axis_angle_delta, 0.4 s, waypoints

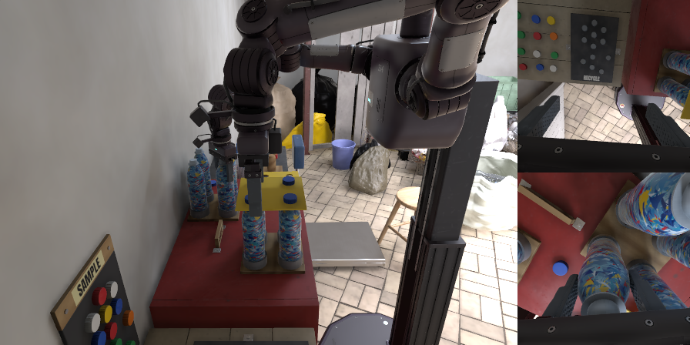R 602 -131 1070, 0 0 -100, 64 -77 0, 62. L 455 428 1308, 0 0 -100, 0 -100 0, 110. Base. Camera 423 964 1602, 5 -90 -43, -100 -3 -4

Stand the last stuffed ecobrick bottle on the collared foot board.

right position: 0.0 0.0 -0.3; rotation: -0.58 -0.71 -0.40 0.1; gripper: 7.7
left position: 0.1 0.0 0.0; rotation: 0.71 -0.70 -0.05 0.1
base: 0.0 0.0 0.0
